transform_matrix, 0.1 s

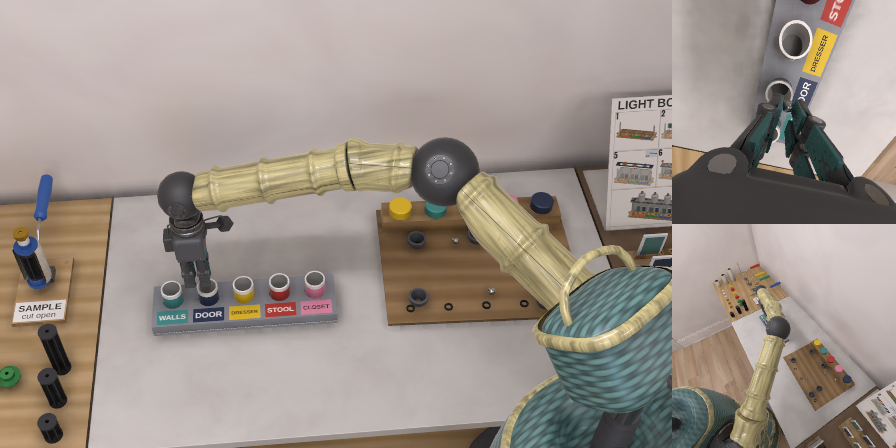R 872 199 122, -1 0 -100, -86 51 1, 15. Base. Camera -207 633 1551, 54 -39 -75, -59 -81 0
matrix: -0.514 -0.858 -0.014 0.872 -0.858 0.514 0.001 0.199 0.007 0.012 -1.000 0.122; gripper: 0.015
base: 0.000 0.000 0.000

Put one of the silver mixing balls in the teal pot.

matrix: -0.514 -0.858 0.000 0.901 -0.858 0.514 0.002 0.233 -0.001 0.001 -1.000 0.122; gripper: 0.013
